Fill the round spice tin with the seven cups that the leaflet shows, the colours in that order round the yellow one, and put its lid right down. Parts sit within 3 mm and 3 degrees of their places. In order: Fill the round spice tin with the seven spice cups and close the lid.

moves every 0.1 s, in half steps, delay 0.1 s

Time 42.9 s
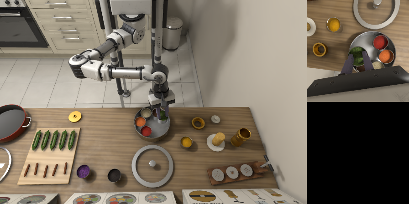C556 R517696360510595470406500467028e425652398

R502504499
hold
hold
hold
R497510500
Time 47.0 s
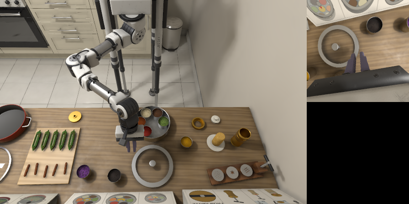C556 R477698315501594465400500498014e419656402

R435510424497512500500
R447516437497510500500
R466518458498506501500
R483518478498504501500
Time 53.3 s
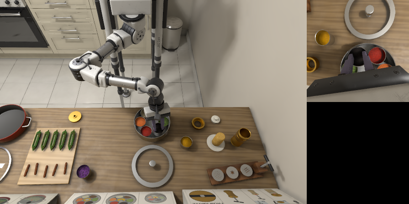C556 R511704348510593464404500473027e422658400

R500512500
R500512500
R500512500
R500512500
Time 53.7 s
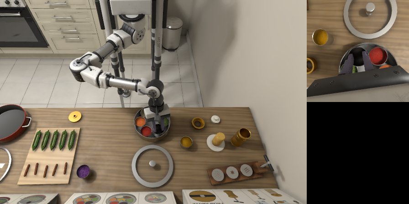C556 R511707348510593464404500473027e422659400

R500510500
R500510500
R499512498
R499514498
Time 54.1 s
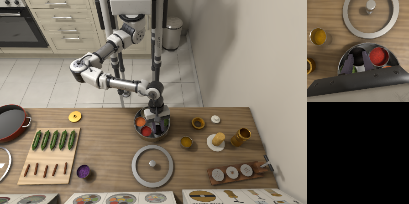C556 R511709347510593464404500473027e422661400

R500510500
hold
hold
hold
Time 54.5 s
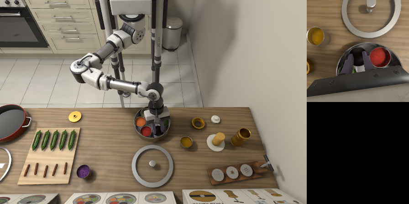C556 R511711347510593464404500473027e422661400

R500500500500500500490
R500500500500500500490
R500500500500500500490
R500500500500500500490
R500500500500500500497
hold
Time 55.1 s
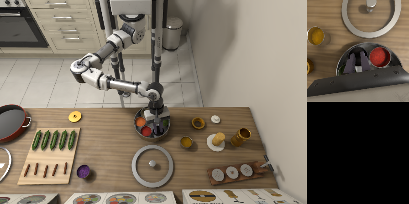C556 R511711347510593464404500473016e422661400

R500496500
R499486498
R506470498500498500500
R519452495500496500500e516470488
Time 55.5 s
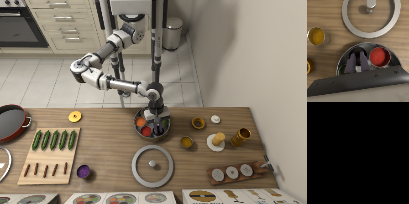C556 R511709347510593464404500473014e422660400

R543450489501492502500
R571462480503488500500
R593484475503484500500
R600496472501482502500
